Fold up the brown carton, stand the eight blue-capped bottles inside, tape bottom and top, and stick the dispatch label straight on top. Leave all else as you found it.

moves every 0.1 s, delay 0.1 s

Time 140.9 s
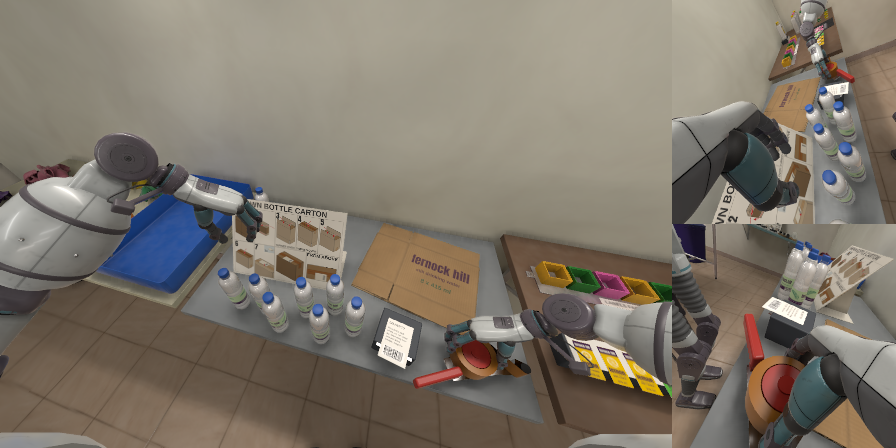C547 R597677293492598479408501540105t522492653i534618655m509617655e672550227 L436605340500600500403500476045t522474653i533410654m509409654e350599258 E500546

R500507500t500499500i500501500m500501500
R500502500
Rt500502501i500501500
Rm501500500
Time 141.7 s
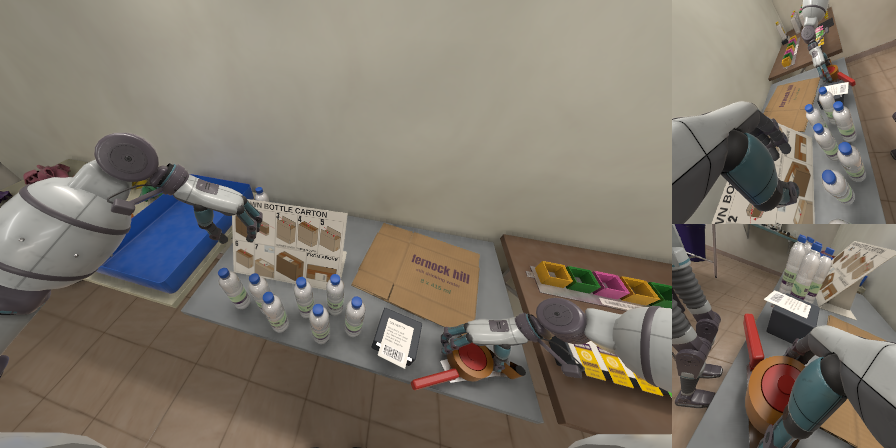C547 R597681293492598479408501540119t522487652i534627654m509625655e672553228 L436605340500600500403500476045t522474653i533410654m509409654e350599258 E500546

R500477501m500503500
R499464503
R497455505i500503499
R496450509
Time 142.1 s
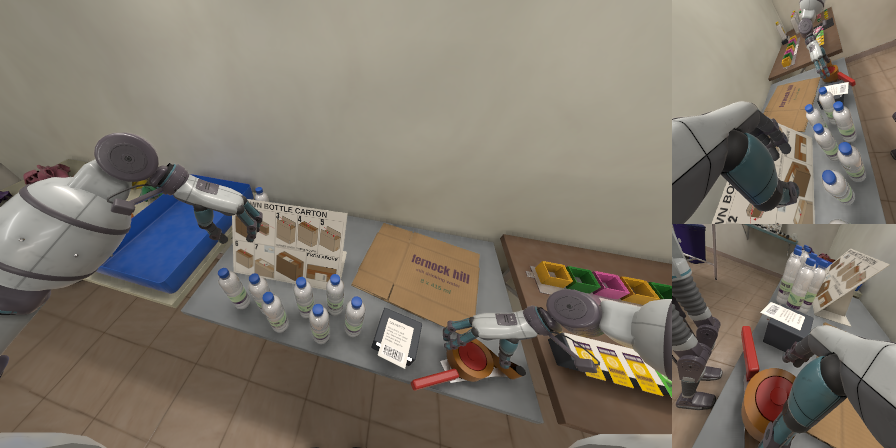C547 R597669294492598480408501540119t522486652i534627655m509631655e672546225 L436605340500600500403500476045t522474653i533410654m509409654e350599258 E500546

R495451512
R494454514e500486491 Le500500500
R494459513
R496469511
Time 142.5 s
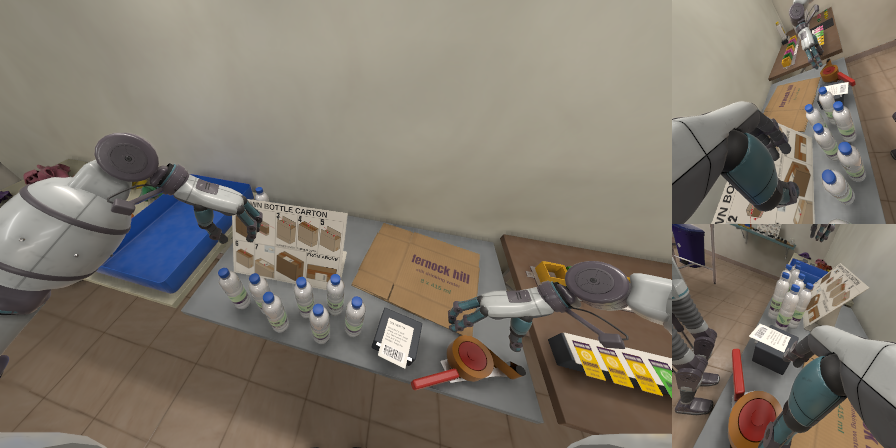C547 R594649299492598480408501540119t522486652i534629654m509631655e673536221 L436605340500600500403500476045t522474653i533410654m509409654e350599258 E500546

R498481507
R498491503
hold
R500500500
